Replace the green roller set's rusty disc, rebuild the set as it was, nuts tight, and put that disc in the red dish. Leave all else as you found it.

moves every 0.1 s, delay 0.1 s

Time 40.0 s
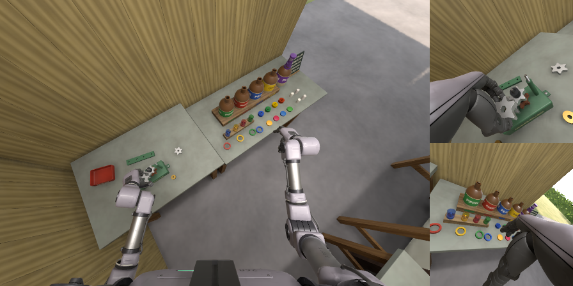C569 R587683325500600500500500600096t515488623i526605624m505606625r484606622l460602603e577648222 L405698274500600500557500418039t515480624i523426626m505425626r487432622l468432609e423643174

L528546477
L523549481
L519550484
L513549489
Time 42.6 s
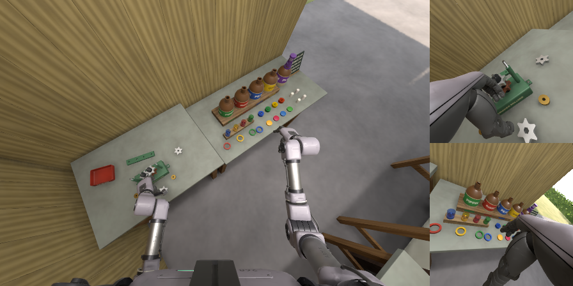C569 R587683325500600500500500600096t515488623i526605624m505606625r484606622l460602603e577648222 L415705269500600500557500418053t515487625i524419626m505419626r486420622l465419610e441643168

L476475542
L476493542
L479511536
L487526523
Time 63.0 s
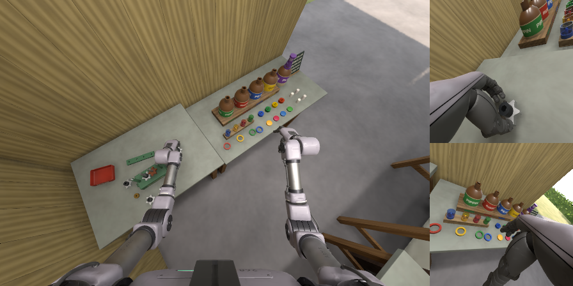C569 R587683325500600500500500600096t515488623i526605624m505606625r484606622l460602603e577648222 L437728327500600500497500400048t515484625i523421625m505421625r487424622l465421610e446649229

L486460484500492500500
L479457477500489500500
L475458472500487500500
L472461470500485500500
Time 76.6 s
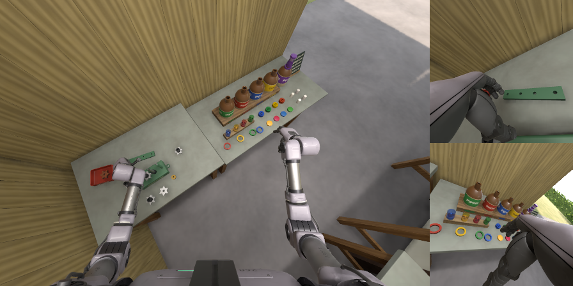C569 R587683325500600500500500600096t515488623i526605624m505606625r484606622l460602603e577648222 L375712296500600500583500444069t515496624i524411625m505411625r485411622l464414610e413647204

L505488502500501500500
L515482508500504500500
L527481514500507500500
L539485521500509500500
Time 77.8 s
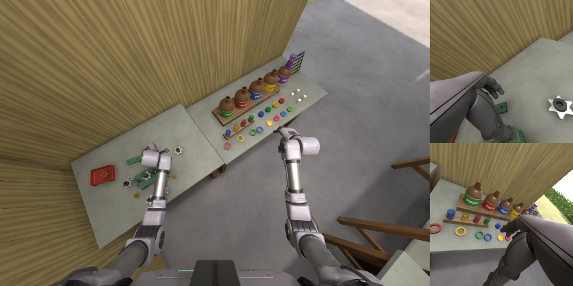C569 R587683325500600500500500600096t515488623i526605624m505606625r484606622l460602603e576648222 L414708317500600500560500420069t515496624i524411625m505411625r485411622l464414610e441652217

L542522522500510500500
L536527519501509499500
L529529515501507499500
L518525509500504500500
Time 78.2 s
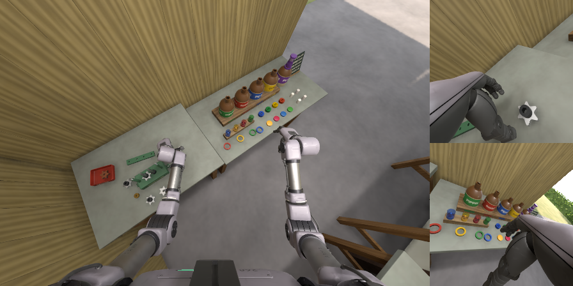C569 R587683325500600500500500600096t515488623i526605624m505606625r484606622l460602603e576648222 L432717326500600500548500412069t515496624i524411625m505411625r485411622l464414610e451650226

L508517504500502500500
L501509501
hold
hold
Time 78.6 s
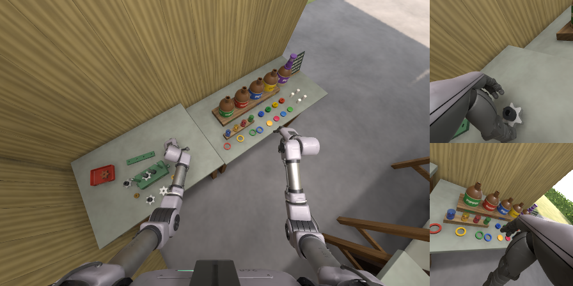C569 R587683325500600500500500600096t515488623i526605624m505606625r484606622l460602603e577648222 L437725329500600500544500410069t515496624i524411625m505411625r485411622l464414610e453648231

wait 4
L499500500
hold
hold
hold
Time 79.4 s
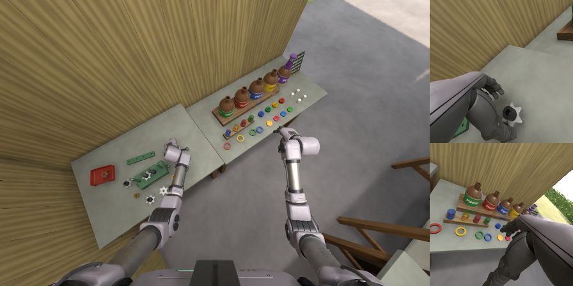C569 R587683325500600500500500600096t515488623i526605624m505606625r484606622l460602603e577648222 L436725329500600500544500410069t515496624i524411625m505411625r485411622l464414610e453648231

L500511499t500497500i500503500m500503500r500503499l500501499
L499522499500499500500t500493500i499507500m500507500r501506499l501504499
L499525499t500490500i499510500m500510500r501509500l501507499
L500519501t500489500i499511500m500511500r501510500l501506499
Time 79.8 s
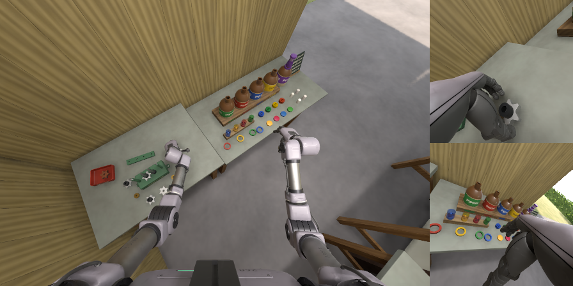C569 R587683325500600500500500600096t515488623i526605624m505606625r484606622l460602603e577648222 L436730328500600500545500411061t515492624i524416625m505416625r486415621l465418611e452648233

L501511500t500489500i499511500m500511500r501511500l501507499
Lt500490500i500505500m500505500r500505500l501504500
Lt500502500i500505500r500505500l501504500
Lt501497499i500502499m500501499r500505500l501505500
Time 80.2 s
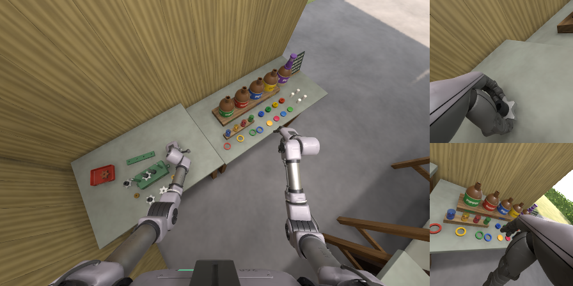C569 R587683325500600500500500600096t515488623i526605624m505606625r484606622l460602603e577648222 L436734328500600500545500411042t515482625i523426626m505425626r487426622l466425609e451647236

Lt501491498i500505499m500503499
L500499500t501484497i500506499m500504499
L499494501
L499486501t501485498i499509499m500507499r500502500l500502500
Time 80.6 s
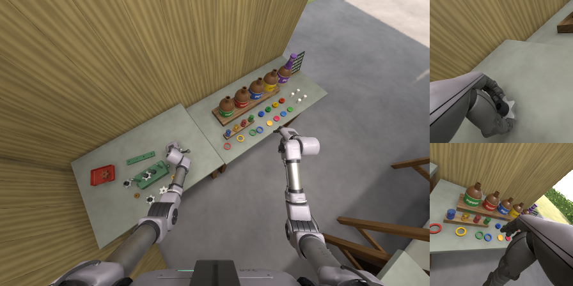C569 R587683325500600500500500600096t515488623i526605624m505606625r484606622l460602603e577648222 L436734328500600500545500411040t515481624i523427625m505425625r487431621l467430609e451647236

L498473499m500508498r500503500l501502500
L497461496500499500500t501491499i499507499m500507499
L492454490t501488498
L487453485500499500500t501486497i500507498
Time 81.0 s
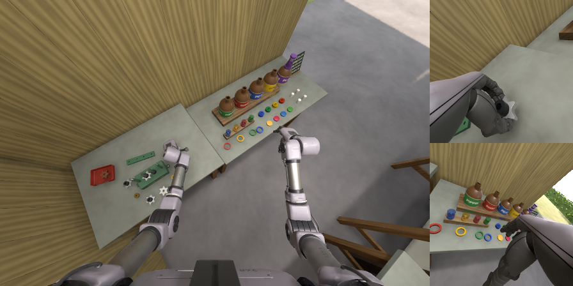C569 R587683325500600500500500600096t515488623i526605624m505606625r484606622l460602603e577648222 L435722327500600500545500411040t515481624i523428626m505426626r487433621l468432609e452649230

L482454480500498500500t501484497i499508498m500507498
L479457476500497500500
L476461473500497501500
L473465469499497501500
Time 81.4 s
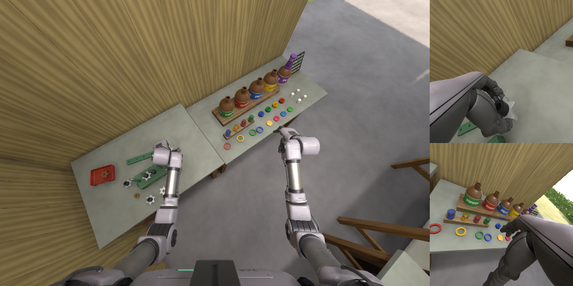C569 R587683325500600500500500600096t515488623i526605624m505606625r484606622l460602603e577648222 L428704319500600501548500412039t515481624i523428625m505426626r487434621l468432609e451651218

L470470466499496500500
L468474464499496500500
L467482462500496500500
L466489461500496500500
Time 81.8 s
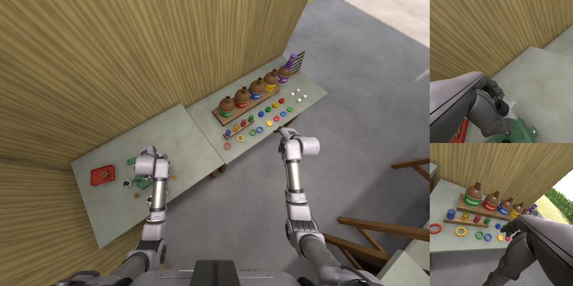C569 R587683325500600500500500600096t515488623i526605624m505606625r484606622l460602603e577648222 L416692305500600500552500415039t515481624i523428625m505426626r487434621l468432609e442652205

L469502465500496500500
L475512473499497500500
L486516484
L493515492
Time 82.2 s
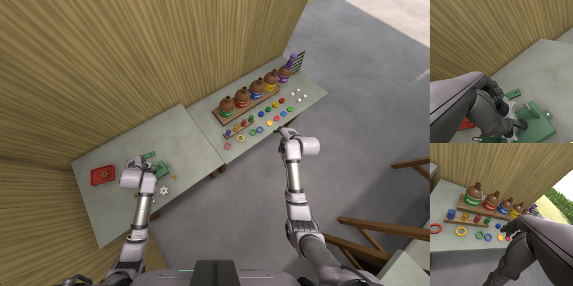C569 R587683325500600500500500600096t515488623i526605624m505606625r484606622l460602603e577648222 L404694292500600500556500417039t514481624i523428625m505426626r487434621l468432609e427649191

L499508499
L500503500
hold
hold
L499505500
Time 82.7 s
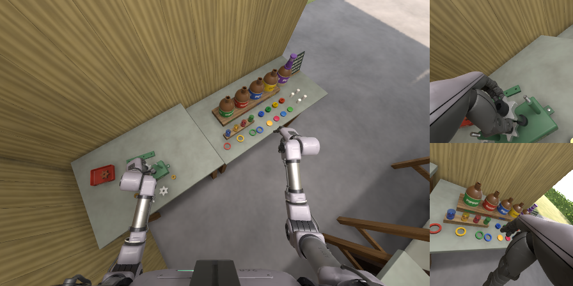C569 R587683325500600500500500600096t515488623i526605624m505606625r484606622l460602603e577648222 L404697290500600500556500417039t514481624i523428625m505426626r487434621l468432609e425649189

L499510500500499500500
L500515500
L500517501
L500521500
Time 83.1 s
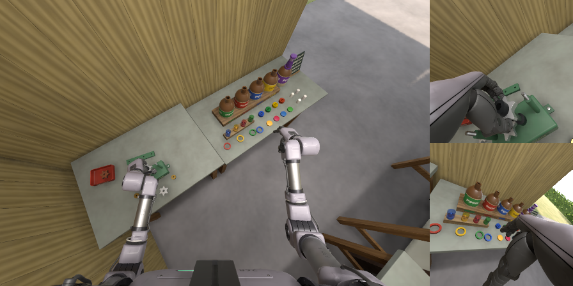C569 R587683325500600500500500600096t515488623i526605624m505606625r484606622l460602603e577648222 L403702290500600500557500418039t514481624i523428625m505426626r487434621l468432609e426649189

L500525500
L500529500
L500530500
L500523500
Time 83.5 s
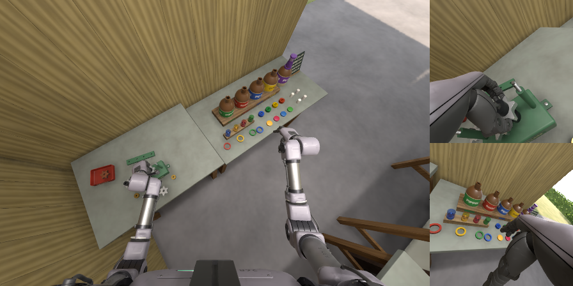C569 R587683325500600500500500600096t515488623i526605624m505606625r484606622l460602603e577648222 L403713291500600499557499418039t514481624i523428625m505426626r487434621l468432609e429650191

L500516500
L500507500
L500502500
hold
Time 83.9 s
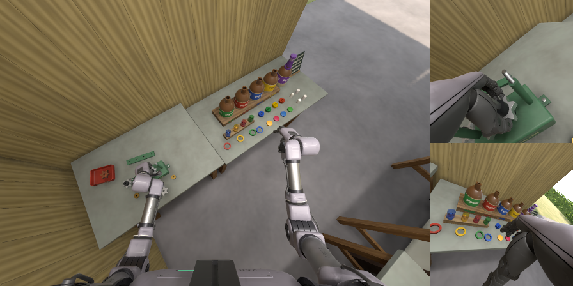C569 R587683325500600500500500600096t515488623i526605624m505606625r484606622l460602603e577648222 L403718290500600500557500418039t514481624i523428625m505426626r487434621l468432609e430650192

hold
Lt501492499i500504499m500504499
Lt500501500i500501500m500501500
Li500499500m500499500r500499500l500499500
hold
L500500500t500500499i500499500m500499500r500498500l500498500
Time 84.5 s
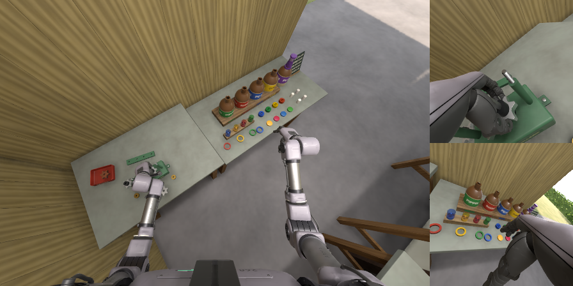C569 R587683325500600500500500600096t515488623i526605624m505606625r484606622l460602603e577648222 L403718291500600500557500418042t514483624i523427625m505425626r487433621l468432609e430650192

L500499500t500501500i500499500m500499500r500498500l500498500
L500494500t500505500i501494500m500495500r499494500l499495500
L499487499t501508500i501491500m500492499r499488500l498489500
L495475498t501509500i501489500m500490499r499484500l497485500
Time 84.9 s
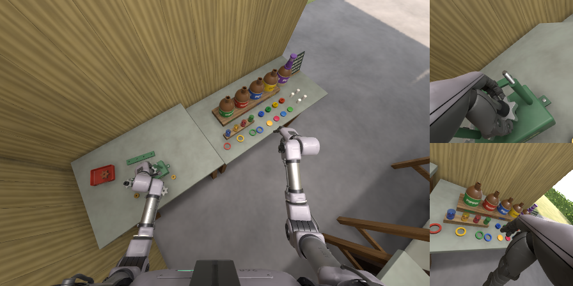C569 R587683325500600500500500600096t515488623i526605624m505606625r484606622l460602603e577648222 L403717291500600500557500418046t514485624i523425625m505422626r487430622l467429609e430650192

L489465496t500508500i501490500m500491499r499484500l497485500
L478462492t500505500m500495500r499490500
L468465487500500500500
L459470483
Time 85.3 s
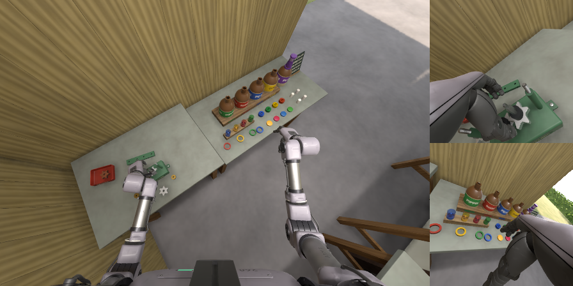C569 R587683325500600500500500600096t515488623i526605624m505606625r484606622l460602603e577648222 L399705289500600500557500418067t515494624i524413626m505412625r486412622l463412609e422648188

L455479482
L452489482
L452499482
L454514482
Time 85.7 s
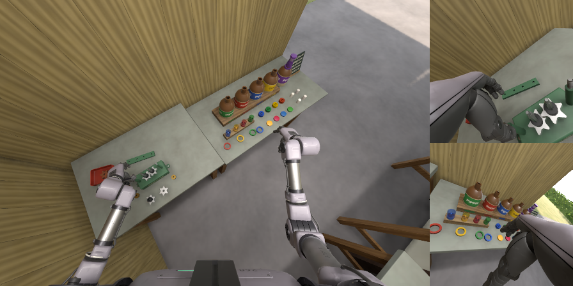C569 R587683325500600500500500600096t515488623i526605624m505606625r484606622l460602603e577648222 L381696282500600500557500418068t515495624i524412625m505411625r485411622l463411609e396634181

L459526484
L469538487
L477545490
L486547494
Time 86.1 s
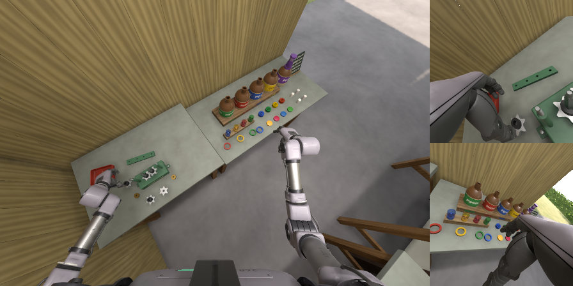C569 R587683325500600500500500600096t515488623i526605624m505606625r484606622l460602603e577648222 L364705276500600500557500418069t515495624i524412625m505411625r485411622l463411609e387626180

L492543497
L497532499
L500521500
L500510500
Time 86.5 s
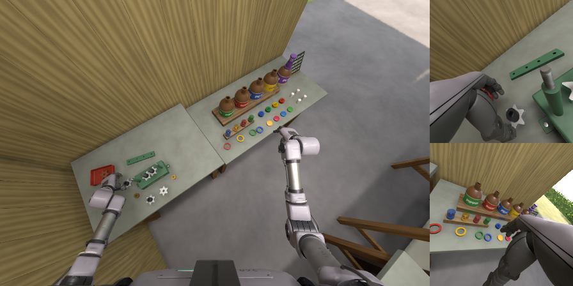C569 R587683325500600500500500600096t515488623i526605624m505606625r484606622l460602603e577648222 L360722274501600500557500418069t515495624i524412625m505411625r485411622l463411609e396635185

hold
hold
hold
hold
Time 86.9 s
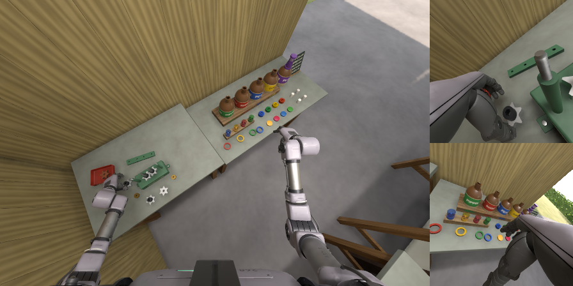C569 R587683325500600500500500600096t515488623i526605624m505606625r484606622l460602603e577648222 L360725274500600500557500418069t515495624i524412625m505411625r485411622l463411609e398637187

L500511500t500495500i500503500m500503500r500504500l501505500
L500521499500501500500t500491500i499507500m500507500r501507500l502508500
L501524500t500488500i499510500m500510500r501510500l502510500
L500519500t500488500i499511500m500511500r501511500l502510500
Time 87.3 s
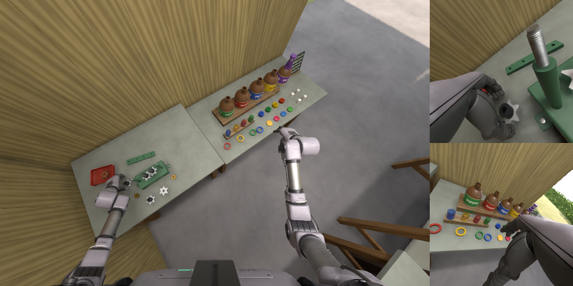C569 R587683325500600500500500600096t515488623i526605624m505606625r484606622l460602603e577648222 L360730274500600500556500417058t515489624i524416626m505416625r486416622l465418609e400639189

L500511500t500490500i499511500m500511500r501511500l501506500
Lt500499500i500501500m500501500r500505500l501504500
L500501500t501495499i500502499m500500499r500503500l501503500
Lt501488498i500504499m500501499
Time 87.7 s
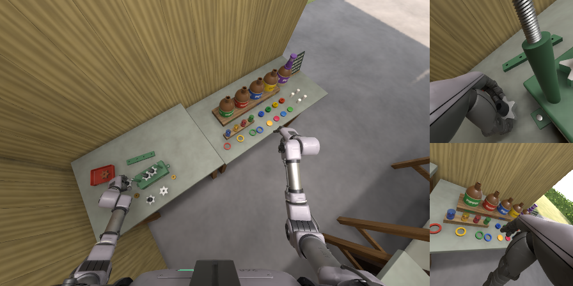C569 R587683325500600500500500600096t515488623i526605624m505606625r484606622l460602603e577648222 L360734274500600500556500417043t515482624i523424626m505424626r487427622l466425609e403641192

Lt501486498i500507499m500503499
L500499500t501486498i499508499m500506499r500501500
L500493500i499509499m500507499r500503500l500502500
L500485500m500508499l501503500
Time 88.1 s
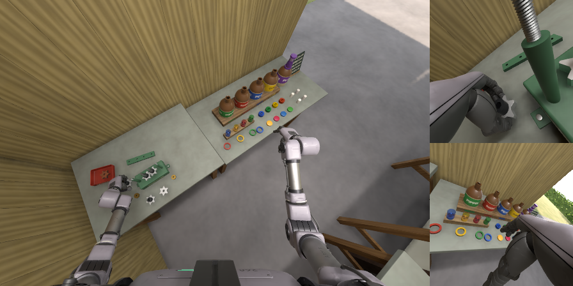C569 R587683325500600500500500600096t515488623i526605624m505606625r484606622l460602603e577648222 L360734274500600500556500417040t515479624i523425625m505423625r487428622l467428609e403641192

L499472501t501486497r500503500
L500460501t501488498i499507499m500506499
L503451501t501486497
L507447502t501485497i499508499m500507499
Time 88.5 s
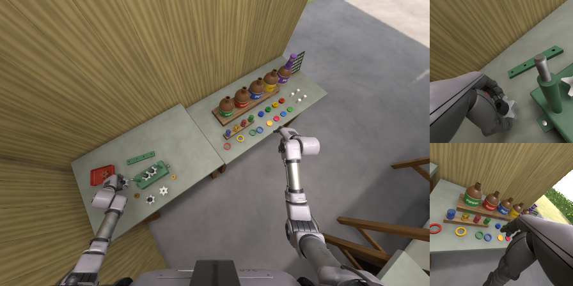C569 R587683325500600500500500600096t515488623i526605624m505606625r484606622l460602603e577648222 L360721274500600500557500418040t515479624i523426625m505424626r487431622l467430609e398636186

L512446504
L517448506t501486497m500507498
L525453508
L534460510
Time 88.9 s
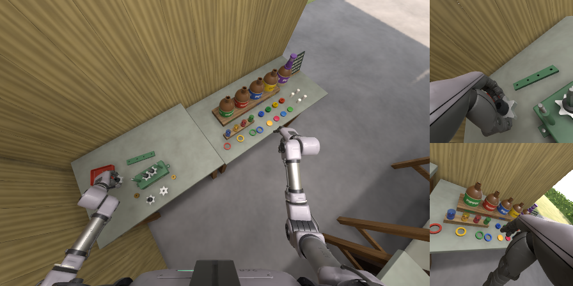C569 R587683325500600500500500600096t515488623i526605624m505606625r484606622l460602603e577648222 L366700275500600500557500418039t515479624i523426626m505424626r487431622l467430609e385623179

L542475513
L548489515
L547505515
L542513514
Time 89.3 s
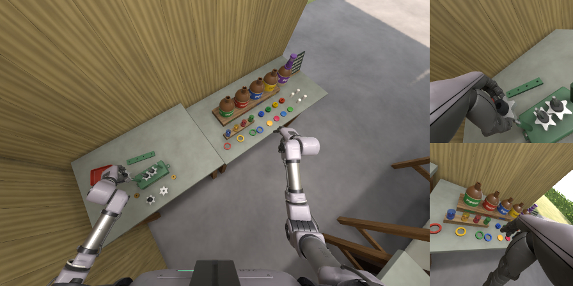C569 R587683325500600500500500600096t515488623i526605624m505606625r484606622l460602603e577648222 L383691281500600500557500418039t515480624i523426626m505424625r487431622l467430609e390628178

L529515510
L517512506
L507507502
hold
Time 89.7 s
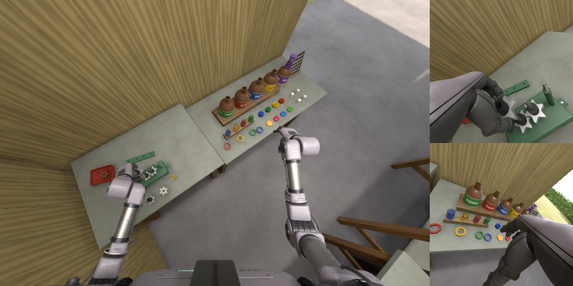C569 R587683325500600500500500600096t515488623i526605624m505606625r484606622l460602603e576648222 L394697284500600500557500418039t515480624i523426626m505424625r487431622l467430609e411642182

hold
hold
L499504500
L499508499
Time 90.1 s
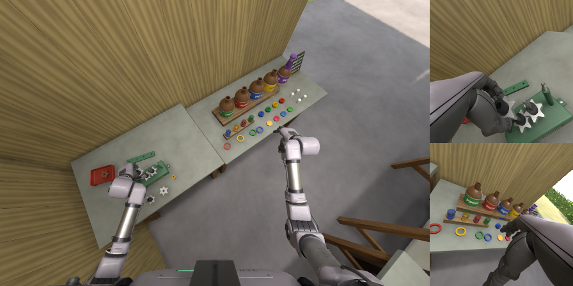C569 R587683325500600500500500600096t515488623i526605624m505606625r484606622l460602603e577648222 L394697284500600500556500417039t515480624i523426626m505424625r487431622l467430609e412643182

L499512499
L499515499
L500517500
L500519500
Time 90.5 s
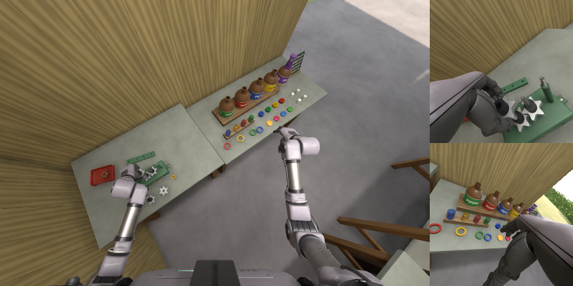C569 R587683325500600500500500600096t515488623i526605624m505606625r484606622l460602603e577648222 L394703284500600500556500417039t515480624i523426626m505424625r487431622l467430609e414643182

L500522500
L500524501
L500520500
L499513500
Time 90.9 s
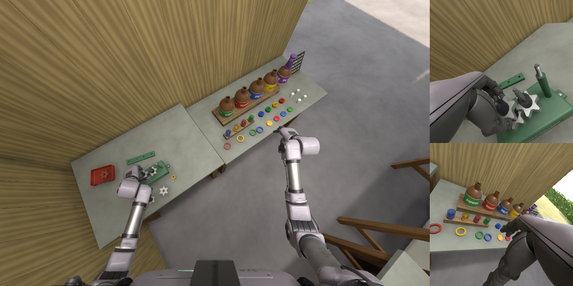C569 R587683325500600500500500600096t515488623i526605624m505606625r484606622l460602603e577648222 L394712284500600500556500417039t515480624i523427626m505424625r487431622l467430609e418645184

L499506500
L500502500
hold
hold
L500500500t501492499i500504499m500503499
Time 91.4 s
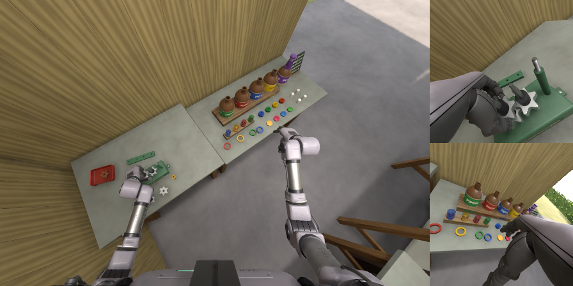C569 R587683325500600500500500600096t515488623i526605624m505606625r484606622l460602603e577648222 L394714284500600500556500417039t515480624i523427626m505424625r487431622l467430609e419646185

Lt500501500i500501500m500501500
Li500499500m500499500r500499500l500499500
hold
Lt500500499i500499500m500499500r500498500l500498500
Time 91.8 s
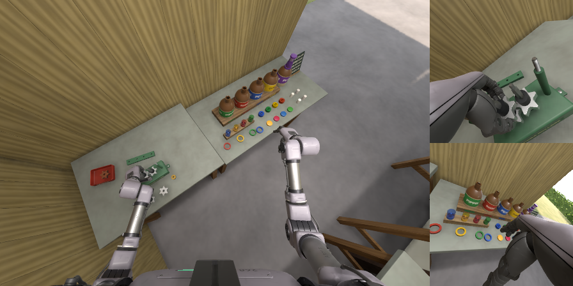C569 R587683325500600500500500600096t515488623i526605624m505606625r484606622l460602603e577648222 L394714284500600500556500417043t515482624i523426626m505423626r487431622l467430609e419646185

L500499500t500501500i500498500m500499500r500498500l500498500
L500493500t500505500i501494500m500495500r499494500l499495500
L500485500t500509500i501491500m500492500r499488500l498490500
L500472498t500510500i501490500m500490500r499485500l497487500
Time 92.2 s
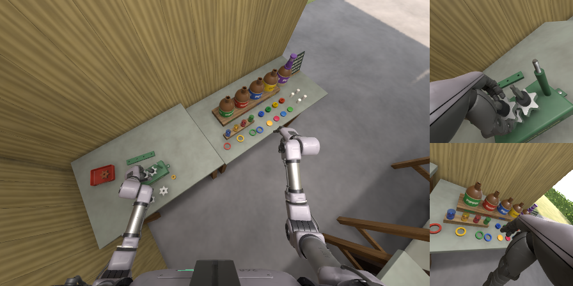C569 R587683325500600500500500600096t515488623i526605624m505606625r484606622l460602603e577648222 L394712284500600500556500417049t514485624i523422626m505420626r487427622l466426609e419646185

L501461495t500509500i501491500m500491500r499487500l497487500
L502458486m500495500
L505463476m500499500
L507480464
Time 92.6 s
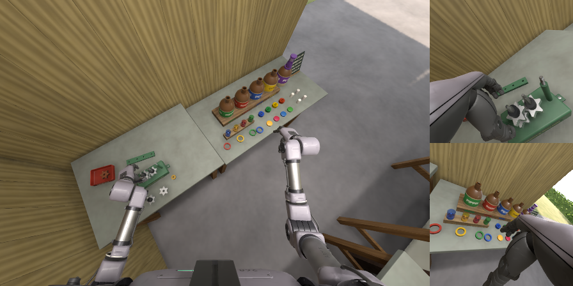C569 R587683325500600500500500600096t515488623i526605624m505606625r484606622l460602603e577648222 L395697280500600500556500417069t514494624i524411626m505410626r486412622l463411609e413642179

L509499457r500499500
L510517454
L510530457
L508541463500499500500
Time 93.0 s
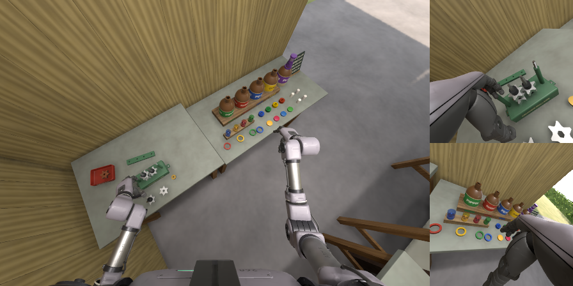C569 R587683325500600500500500600096t515488623i526605624m505606625r484606622l460602603e577648222 L398698263500600500556500417069t514495624i524411626m505411626r485411622l463411609e411634164

L506546469
L505548477
L503544484
L502534492
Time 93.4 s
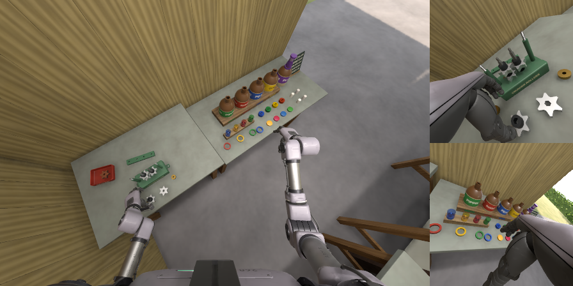C569 R587683325500600500500500600096t515488623i526605624m505606625r484606622l460602603e577648222 L401717252500600500557500418069t514495624i524411626m505411626r485411622l463411609e421633158

L501521497
L500509500
hold
L500500500
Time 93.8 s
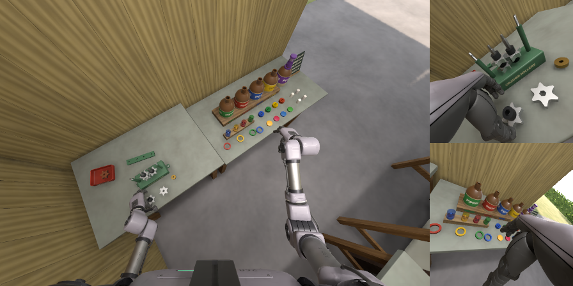C569 R587683325500600500500500600096t515488623i526605624m505606625r484606622l460602603e577648222 L401725250500600500557500418069t514495624i524411626m505411626r485411622l463411609e424636160

hold
hold
L500511500t501496501i500502500m500503500r500503500l501503500
L499522499500501500500t501492500i500505499m500507499r501507500l501506500
L500525499t500489500i499509500m500510500r501510500l502509500
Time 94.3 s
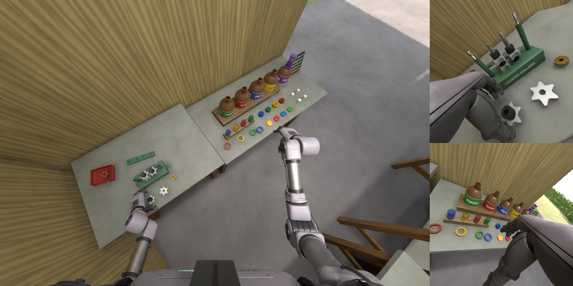C569 R587683325500600500500500600096t515488623i526605624m505606625r484606622l460602603e577648222 L401727250500600500557500418066t515493625i524412626m505412626r486412622l464414610e425637160

L500520500t500490500i499510500m500511500r501511500l502509500
L500512500t500490500i499511500m500511500r501511500l502510500
Lt500492500i499510500m500505500r500505500l501504500
Lt500497500i500505500m500505500r500505500l501504500
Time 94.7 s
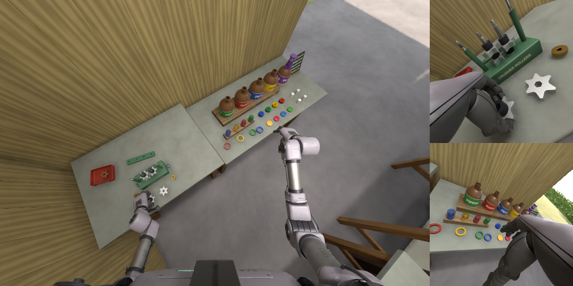C569 R587683325500600500500500600096t515488623i526605624m505606625r484606622l460602603e577648222 L401734250500600500556500417042t515482625i523424625m505425625r487426622l466426610e426639164

Lt500498499i500501499m500501499r500504500l501503500
Lt501491498i500503499m500502499
L500499500t502484497i500506499m500503499
L500493500m500504499
